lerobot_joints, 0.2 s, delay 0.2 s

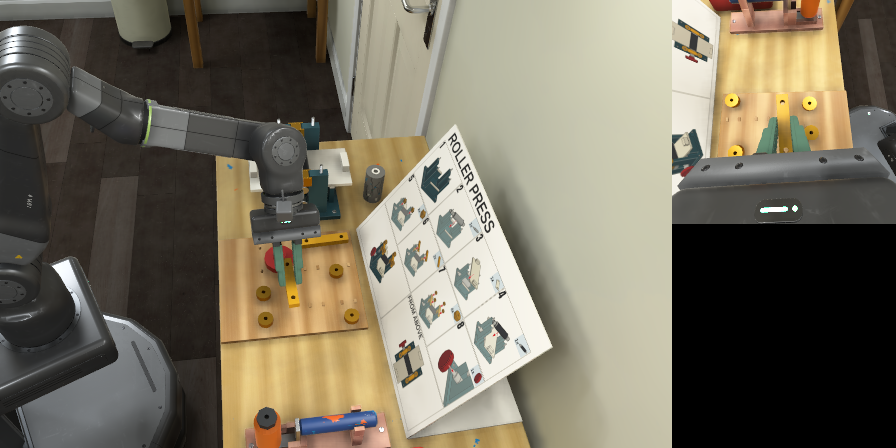R joints 18 29 82 -35 74 104, 474 -318 75, -20 -51 -83, -94 34 1, 17. Torso joints 227. Base. Camera 198 -833 937, 37 52 -77, 85 -52 5
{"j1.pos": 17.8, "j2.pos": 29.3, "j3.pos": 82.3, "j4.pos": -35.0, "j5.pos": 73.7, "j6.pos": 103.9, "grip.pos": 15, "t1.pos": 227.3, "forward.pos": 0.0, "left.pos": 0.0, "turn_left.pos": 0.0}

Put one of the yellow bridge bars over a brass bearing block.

{"j1.pos": 12.5, "j2.pos": 24.7, "j3.pos": 77.1, "j4.pos": -29.0, "j5.pos": 77.3, "j6.pos": 87.2, "grip.pos": 0, "t1.pos": 227.4, "forward.pos": 0.0, "left.pos": 0.0, "turn_left.pos": 0.0}
